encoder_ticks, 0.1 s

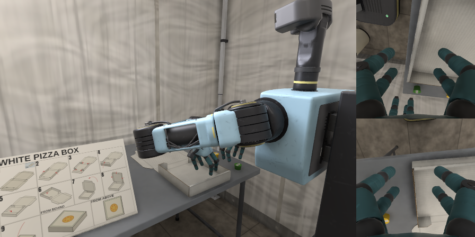R joints 60 44 -71 120 72 -96 -14, 388 -121 134, -1 5 -100, 8 100 5, 57, tips 19 -38 132, 19 35 131, -19 36 132, -19 -36 132. L joints 71 38 -86 112 78 -74 -98, 402 41 115, -1 -26 -97, 99 14 -5, 64, tips 18 41 132, 19 -39 131, -19 -39 132, -19 39 132. Torso joints 732. Base. Camera -218 662 548, 78 -58 -23, -60 -80 1
2735,2548,1240,3412,2862,958,1889,57,19,-38,132,19,35,131,-19,36,132,-19,-36,132,2854,2481,1070,3325,2933,1203,928,64,18,41,132,19,-39,131,-19,-39,132,-19,39,132,732,0,0,2048

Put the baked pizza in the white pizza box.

2705,2500,1266,3382,2847,1009,2050,111,19,-64,132,19,65,131,-19,66,131,-19,-66,131,2843,2605,1143,3350,3032,1203,1093,112,18,66,131,19,-66,131,-19,-66,131,-19,66,131,732,0,0,2048
